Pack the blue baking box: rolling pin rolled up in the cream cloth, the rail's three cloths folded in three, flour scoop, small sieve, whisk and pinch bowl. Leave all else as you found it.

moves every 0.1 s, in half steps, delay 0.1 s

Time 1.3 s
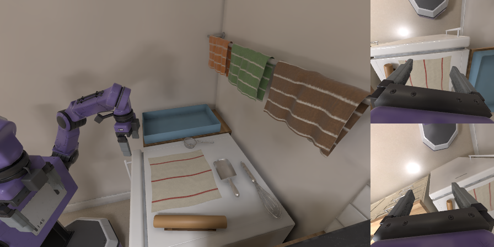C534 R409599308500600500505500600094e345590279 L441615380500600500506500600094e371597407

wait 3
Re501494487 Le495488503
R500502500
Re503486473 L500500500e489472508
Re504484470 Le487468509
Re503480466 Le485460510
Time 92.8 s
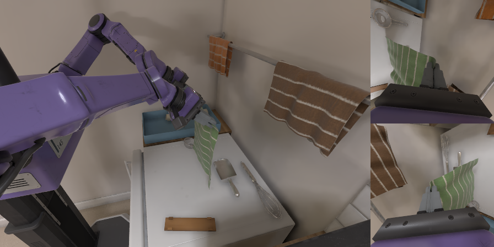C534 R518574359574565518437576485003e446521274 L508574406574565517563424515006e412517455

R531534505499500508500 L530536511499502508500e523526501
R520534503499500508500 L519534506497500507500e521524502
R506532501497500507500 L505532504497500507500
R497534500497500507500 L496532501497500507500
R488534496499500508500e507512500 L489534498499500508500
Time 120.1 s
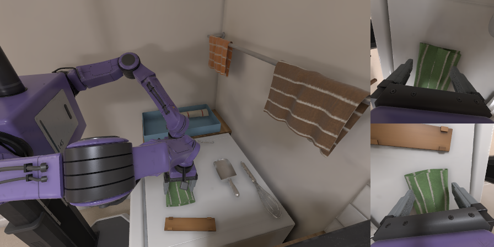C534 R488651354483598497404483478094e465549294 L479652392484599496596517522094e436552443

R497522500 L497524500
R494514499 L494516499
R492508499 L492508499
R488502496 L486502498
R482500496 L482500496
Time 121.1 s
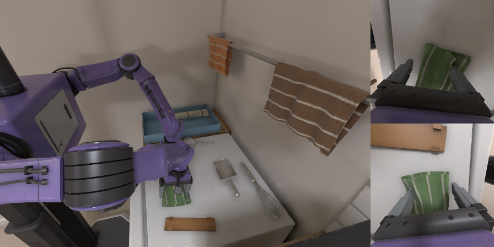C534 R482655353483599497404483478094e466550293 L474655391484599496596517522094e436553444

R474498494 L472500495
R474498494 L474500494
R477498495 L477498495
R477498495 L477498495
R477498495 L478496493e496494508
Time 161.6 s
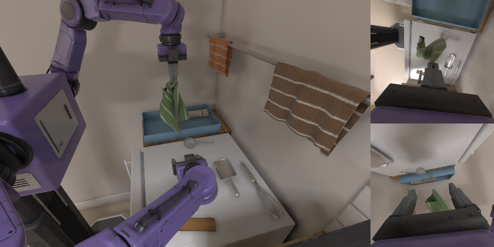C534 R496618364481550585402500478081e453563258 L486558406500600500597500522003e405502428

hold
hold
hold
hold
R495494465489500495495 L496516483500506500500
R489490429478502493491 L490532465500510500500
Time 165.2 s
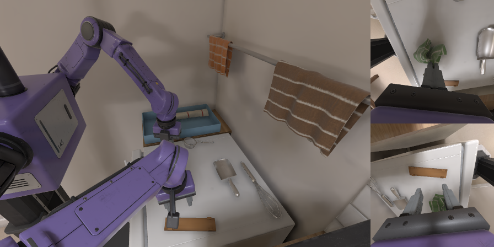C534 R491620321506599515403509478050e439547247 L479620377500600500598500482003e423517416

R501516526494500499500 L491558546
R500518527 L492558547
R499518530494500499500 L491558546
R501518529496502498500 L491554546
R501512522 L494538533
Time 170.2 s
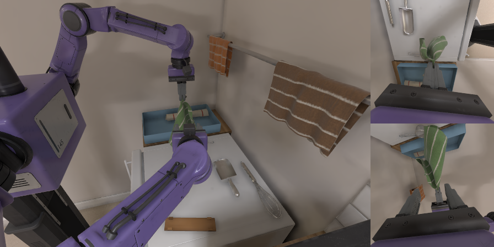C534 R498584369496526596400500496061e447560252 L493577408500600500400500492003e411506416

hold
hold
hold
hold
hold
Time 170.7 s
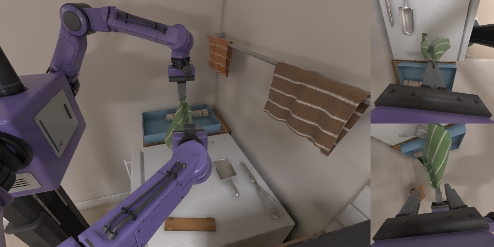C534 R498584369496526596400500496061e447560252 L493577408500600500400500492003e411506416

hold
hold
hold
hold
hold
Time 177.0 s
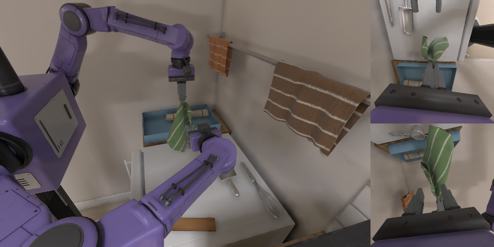C534 R505592379474526593404500473044e460565270 L493577408500600500400500492003e411506416

hold
R500500500
hold
hold
hold
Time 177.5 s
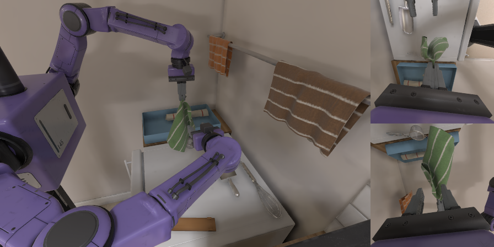C534 R506593381470526592405500469044e462566273 L493577407500600500400500492003e411506416

hold
hold
hold
hold
hold
hold
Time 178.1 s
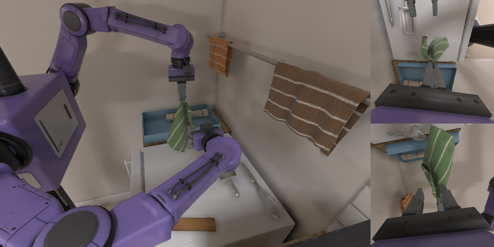C534 R506593381471526592405500470044e462566273 L493577408500600500400500492003e411506416

hold
R499510506506504501500
R499522513511506502497
R499532516518506504500
R499534520519508506500
R499536520521508505500
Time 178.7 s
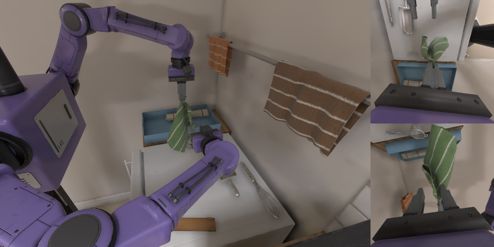C534 R506595382472521594404500472041e462569273 L493577408500600500400500492003e411506416

R499536520521508505497
R498536518521508505500
R500534517519508506500
R501526512
R500516507507504503500
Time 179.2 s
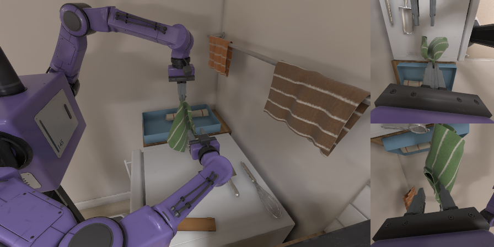C534 R506602386477507597403500477038e461578275 L493577408500600500400500492003e411506416

R500504503
hold
hold
hold
R496500515
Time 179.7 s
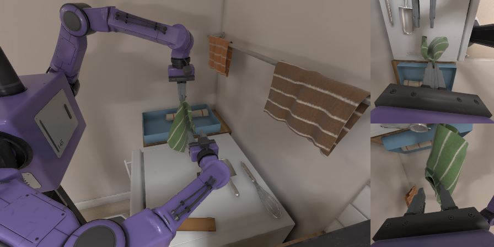C534 R506604387478504598402500478038e461580276 L493577408500600500400500492003e411506416

R492500530
R488500542
R488498545
R487498548
R489498547
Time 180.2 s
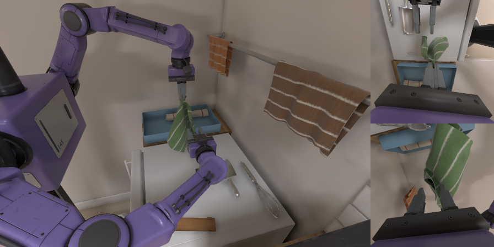C534 R504604392478504598402500478038e462581279 L493577408500600500400500492003e411506416

R489498547
R490500544
R491500533
hold
hold
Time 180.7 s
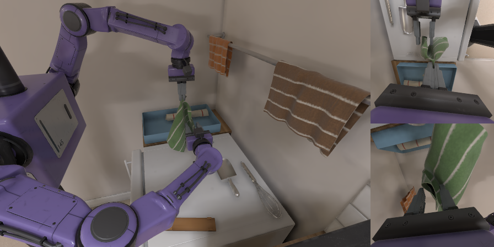C534 R502604401478504598402500478038e463581284 L493577408500600500400500492003e411506416

R498500501500500500487
hold
hold
hold
R497498500500500500488
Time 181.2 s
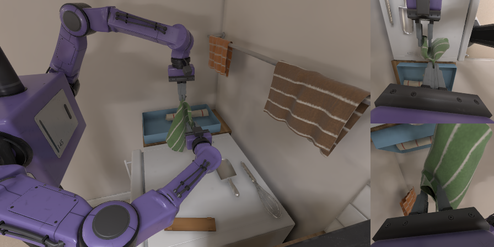C534 R502604402478504598402500478025e463581285 L493577407500600500400500492003e411506416

hold
hold
hold
R500500500
hold
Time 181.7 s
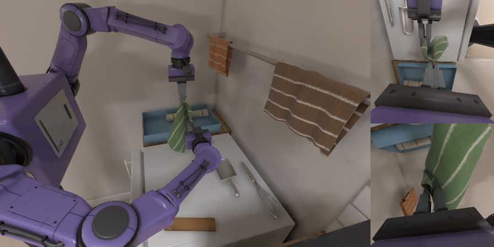C534 R502604402478504598402500478013e463581284 L493577408500600500400500492003e411506416

hold
hold
hold
hold
hold
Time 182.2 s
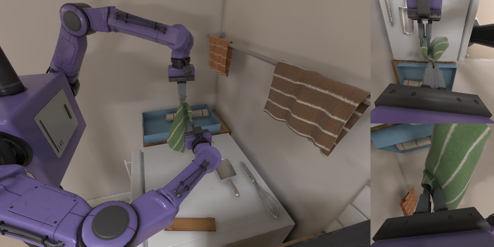C534 R502604402478504598402500478013e463581284 L493577408500600500400500492003e411506416

hold
hold
hold
hold
hold
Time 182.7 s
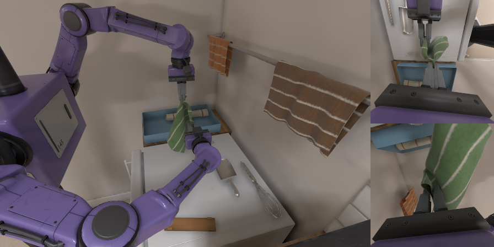C534 R502604402478504598402500478013e463581284 L493577408500600500400500492003e411506416

hold
hold
hold
hold
hold
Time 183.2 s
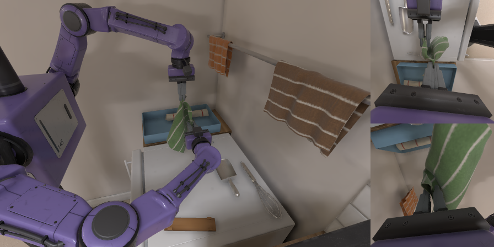C534 R502604402478504598402500478013e463581284 L493577408500600500400500492003e411506416

hold
hold
hold
hold
hold
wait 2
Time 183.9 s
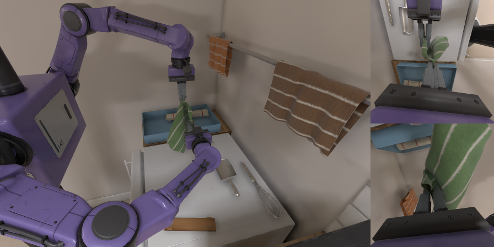C534 R502604402478504598402500478013e463581284 L493577408500600500400500492003e411506416

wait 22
R500500500500500500494
R500500500500500500494
R497500500500500500494
hold
hold
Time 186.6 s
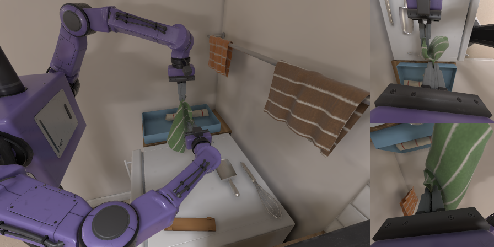C534 R502604402478504598402500478007e463581284 L493577408500600500400500492003e411506416

hold
R500500500
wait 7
R500492497501498484500 L501500502499512498500
R499486496504498470500 L503502500498524497500
R500478493504496458500 L504502502497534495500
R498478494505496455500 L504502502497538495500
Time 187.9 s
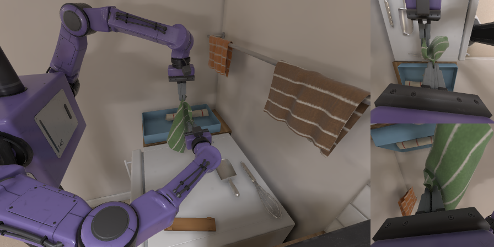C534 R502603402478504597403506478007e463581284 L493577408501600500400501497003e411506417

R498478494504496453500 L504502502497538495500
R498478494504496453500 L504502502498538497500
R498476494505496452500 L504502502498540497500
R497476495505496452500 L504502502497540495500
R496476498505496452500 L504502502497540495500
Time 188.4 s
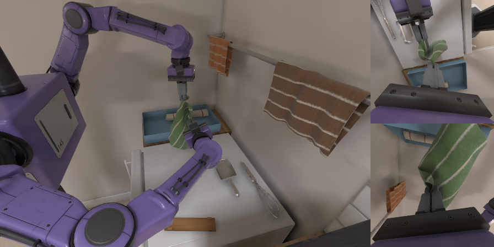C534 R501599400477509597410537476007e463579282 L494577408503600497403504523003e411506421

R498478497504496453500 L504502502497540495500
R496476498504496453500 L504502502497540495500
R498476497504496453500 L504502502497540495500
R497476500505494455500 L504502502497540495500
R496478501504492458500 L504500502498540497500
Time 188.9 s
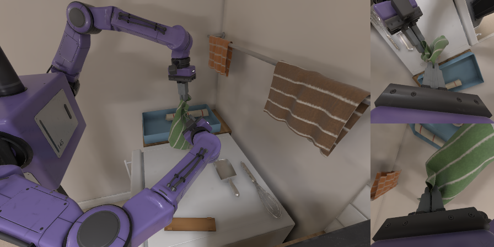C534 R501594400478513597427564475007e463576280 L495578408505600494413508549003e411506425

R496478501506492459500 L504500502498540497500
R494478502504492460500e500498500 L504502502497540495500e506510530
R494476502504492460500 L504502502497540495500
R494478502503492459500 L503502500497540495500
R492476503503492459500 L504500502497540495500
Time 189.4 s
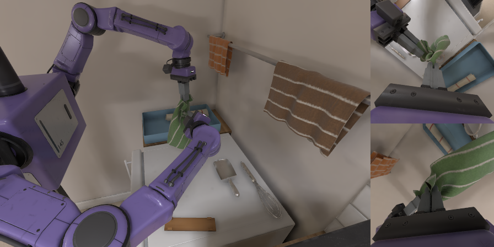C534 R500590400478517596450583474007e463575279 L496578409506599490430511570003e412507430

R492476503503492459500 L503502500497540495500
R493476505504492460500 L504502502497538495500
R493478505504492460500 L503502500498538497500
R493478507504492460500 L503502500498540497500
R491478509503492459500 L502502503498540497500
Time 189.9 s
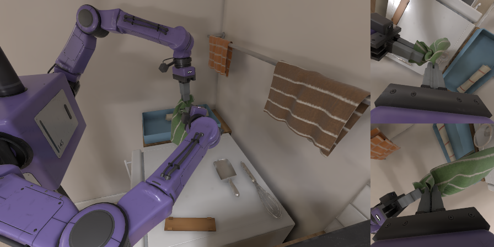C534 R499585401478521595476594474007e463573279 L497579409506599486451515586003e413509435

R491478509503492459500 L501502502497540495500
R491478509502492462500 L502502503497538495500
R493484505500494473500 L501502502498528497500
R495490503501496484500
hold
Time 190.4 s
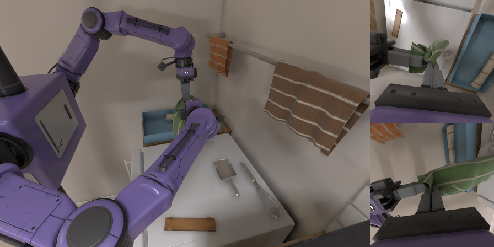C534 R497581402479525594503597475007e464571280 L497579409504598483476517595003e415511439

hold
hold
R500500500 L500498500
hold
hold
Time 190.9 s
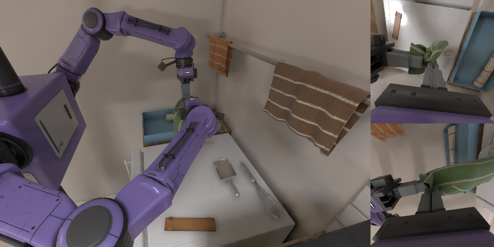C534 R497581402478525594506597475007e464571280 L497579409504598483478517596003e415512439

hold
hold
hold
hold
hold
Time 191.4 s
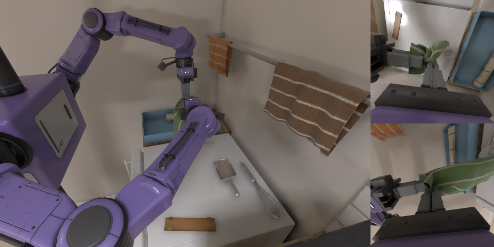C534 R497581402478525594506597475007e464571280 L497579409504598483478517596003e415512439

hold
hold
hold
hold
hold
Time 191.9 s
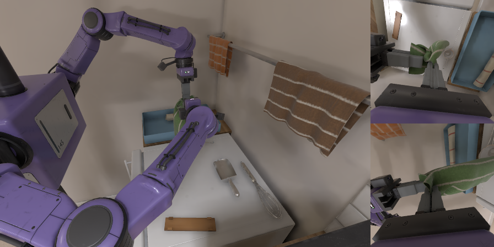C534 R497581402478525594506597475007e464571280 L497579409504598483478517596003e415512439

hold
hold
hold
hold
L500500500500500500510
L500500500500500500508
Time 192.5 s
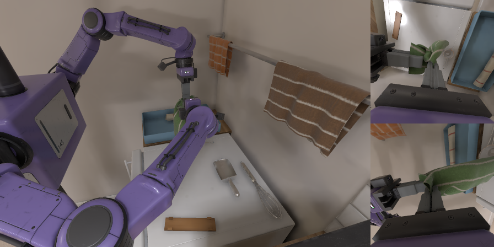C534 R497581402478525594506597475007e464571280 L497579409504598483478517596003e415512439

hold
hold
L500500500500500500511
hold
hold
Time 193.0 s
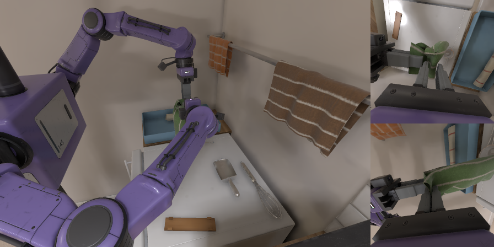C534 R497581402478525594506597475007e464571280 L497579409504598483478517596022e415512439

hold
L497492502500500500504
L497472510
L494458516500500500504
L495456521
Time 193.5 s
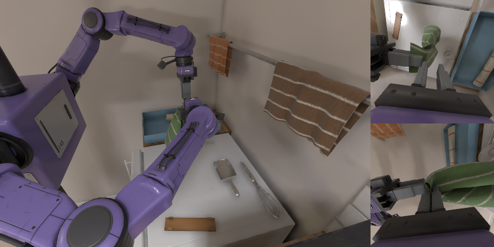C534 R497581402478525594506597475007e464571280 L497577410504598483478517596030e414512439

L493466525502506499500
L491480526503518498500
L490490527505532497504e493504525
L487498526505540497500e494506529
L484500529507542495500e492504530
